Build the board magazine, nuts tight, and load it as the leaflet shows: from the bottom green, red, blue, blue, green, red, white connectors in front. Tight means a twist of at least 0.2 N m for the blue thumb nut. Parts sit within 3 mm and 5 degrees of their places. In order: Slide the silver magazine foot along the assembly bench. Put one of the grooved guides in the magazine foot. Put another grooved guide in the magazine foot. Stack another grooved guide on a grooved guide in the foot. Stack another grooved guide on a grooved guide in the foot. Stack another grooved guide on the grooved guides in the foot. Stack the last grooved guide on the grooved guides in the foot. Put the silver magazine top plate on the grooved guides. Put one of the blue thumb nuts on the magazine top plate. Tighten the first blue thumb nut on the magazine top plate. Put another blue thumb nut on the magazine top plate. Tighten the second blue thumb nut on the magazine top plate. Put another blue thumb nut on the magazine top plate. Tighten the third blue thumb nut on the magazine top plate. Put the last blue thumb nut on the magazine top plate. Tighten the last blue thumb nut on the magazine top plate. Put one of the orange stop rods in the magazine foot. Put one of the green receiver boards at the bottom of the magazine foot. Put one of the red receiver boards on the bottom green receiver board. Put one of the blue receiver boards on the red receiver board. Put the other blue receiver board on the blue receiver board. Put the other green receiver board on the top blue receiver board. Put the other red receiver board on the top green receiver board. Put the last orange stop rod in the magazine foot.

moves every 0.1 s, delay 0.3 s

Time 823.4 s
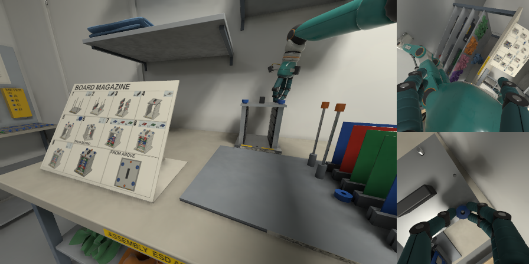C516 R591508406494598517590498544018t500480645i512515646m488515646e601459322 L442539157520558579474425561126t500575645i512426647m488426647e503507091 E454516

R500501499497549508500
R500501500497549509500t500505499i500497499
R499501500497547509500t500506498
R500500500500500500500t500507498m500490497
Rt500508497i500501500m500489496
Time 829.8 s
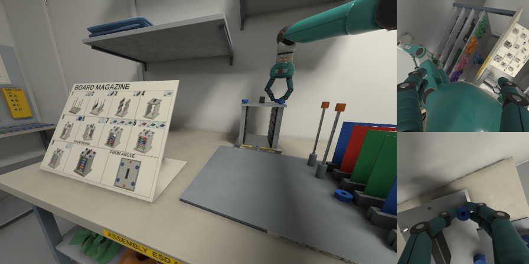C516 R591509407510598517580502440019t500480645i512514646m488520647e599461324 L442539157520558579474425561126t500575645i512426647m488426647e503507091 E454516

Rt500494500m500503499
Rt500497500
hold
R500493500500499500500
R499480499499497500500
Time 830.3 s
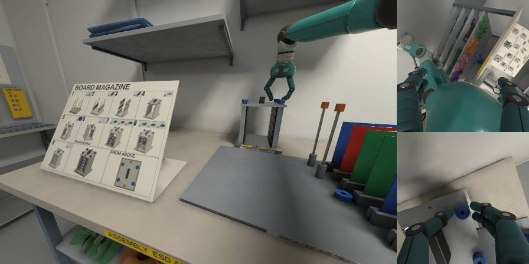C516 R591508406510598517580502439034t500473645i512524646m488525647e599461324 L442539157520558579474425561126t500575645i512426647m488426647e503507091 E454516

R497476490498490500500
R494482474496479501500m500499500
R492489462494471501500
R490496458493468500500
R489500457492466499500
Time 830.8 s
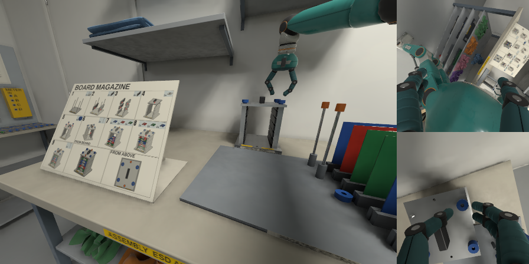C516 R589500401507599515589501454034t500474645i512524646m488525647e602456320 L442539157520558579474425561126t500575645i512426647m488426647e503507091 E454516

R489501458492466498500
R490501459493466498500
R490501458493466497500
R489501458494468496500e508486478
R489501458495471496500
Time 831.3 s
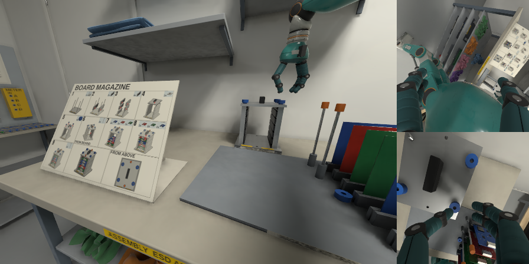C516 R584499378504600504599496515033t500474645i512524646m488524646e609439305 L442539157520558579474425561126t500575645i512426647m488426647e503507091 E454516

R491501463496477497500
R493500470497484498500
R495500480498490498500
R497501492
R499500499
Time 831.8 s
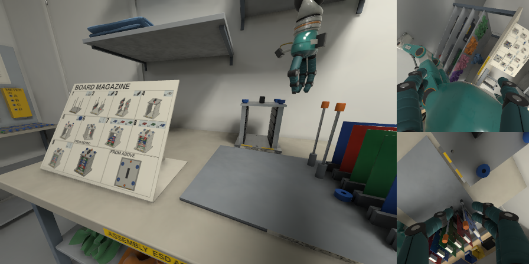C516 R579499357510600500579493560033t500474645i512524646m488524646e613431294 L442538158520558579474425561126t500575645i512426647m488426647e503507091 E454516

hold
hold
hold
B499501500
B494505500
B484513500
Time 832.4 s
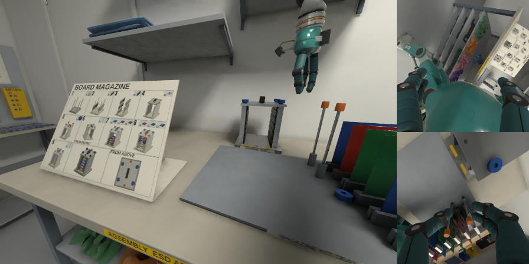C516 R578499355511599499577492563033t500474645i512524646m488524646e613431293 L442538157520558579474425561126t500575645i512426647m488426647e503507091 E454516

B475521500
B470524500
R501498496500500500500 B472522500
B479517500
B491508500
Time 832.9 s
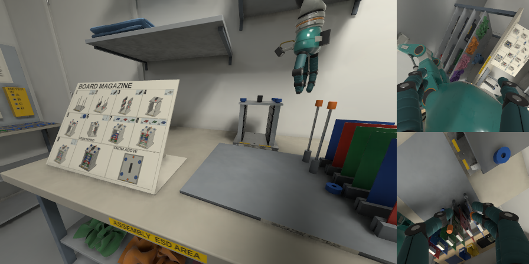C516 R578499355510599499577493563033t500474645i512524646m488524646e613431290 L442538157520558579474425562126t500575645i512426647m488426647e503507089 E454516

hold
hold
hold
hold
hold
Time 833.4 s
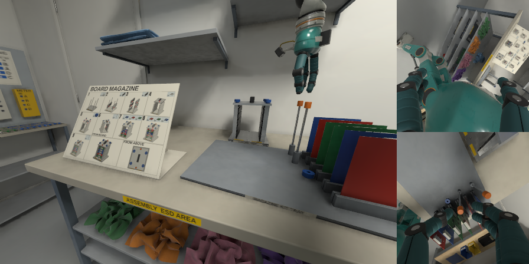C516 R578499355511599499577493563033t500474645i512524646m488524646e613431293 L442538157520558579474425561126t500575645i512426647m488426647e503507091 E454516

hold
hold
hold
hold
R487504496
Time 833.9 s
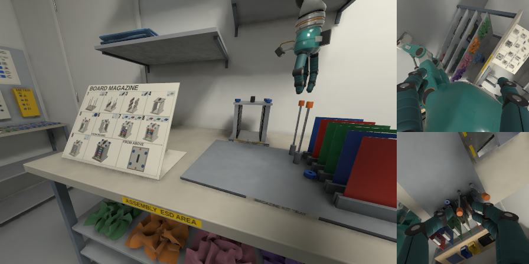C516 R578499355511599499577493563033t500474645i512524646m488524646e613431293 L442538157520558579474425561126t500575645i512426647m488426647e503507091 E454516

R472509493
R462512491
R457514489
R455517485
R461521483
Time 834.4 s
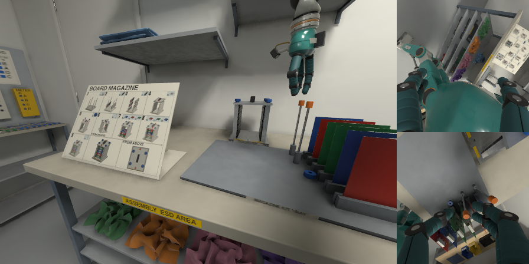C516 R570502352511599499577493563033t500474645i512524646m488524646e611433297 L442538157520558579474425561126t500575645i512426647m488426647e503507091 E454516

R479528479
R500535476500499501500
R520534477499495500500
R531532479497489500500
R535530481495479499500
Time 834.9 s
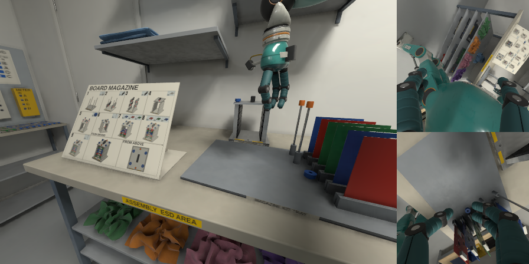C516 R554516341511599499577493564033t500474645i512524646m488524646e609437304 L442538157520558579474425562126t500575645i512426647m488426647e503507091 E454516

R535529482493471498500
R532528484493472498500
R528528486495478498500
R518527491497487498500
R507523497
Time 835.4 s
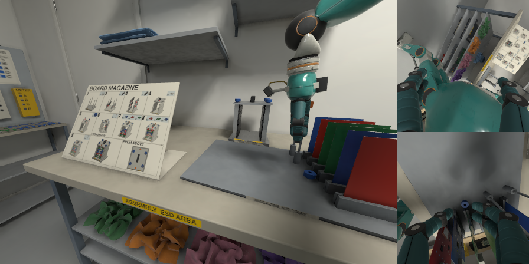C516 R570531331514599494550498586033t500474645i512524646m488524646e611431296 L442538157520558579474425561126t500575645i512426647m488426647e503507091 E454516

R501514499
hold
hold
hold
hold
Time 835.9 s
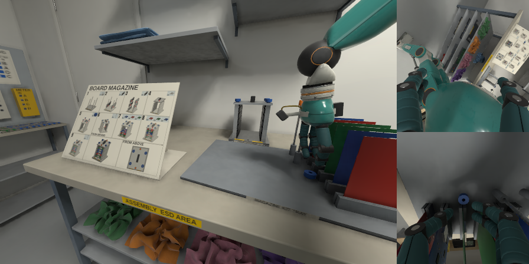C516 R577543328517598493536501593033t500474645i512524646m488524646e610433299 L442538157520558579474425561126t500575645i512426647m488426647e503507091 E454516

hold
R500500501
hold
R500500501
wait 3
R500512500
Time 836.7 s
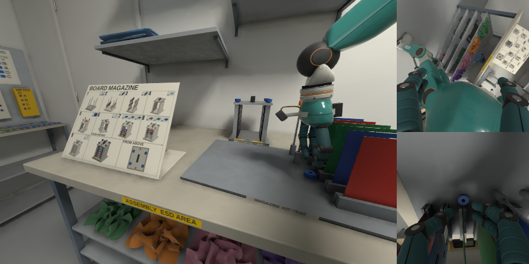C516 R577542328517598493536500593033t500474645i512524646m488524646e610433299 L442538157520558579474425561126t500575645i512426647m488426647e503507091 E454516

R499523499500500501500
R499525500
R500520501
R500512500
hold
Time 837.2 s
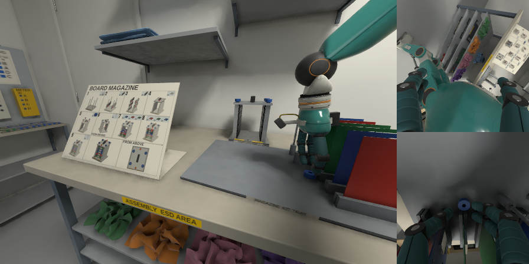C516 R576550328516598493536501593033t500474645i512524646m488524646e609437304 L442538157520558579474425561126t500575645i512426647m488426647e503507091 E454516

hold
R500500500
Rt500503500i500497500m500496500
R500501500t500504500i500496500m500495500
R500502500
Rt500504500i500496500m500495500
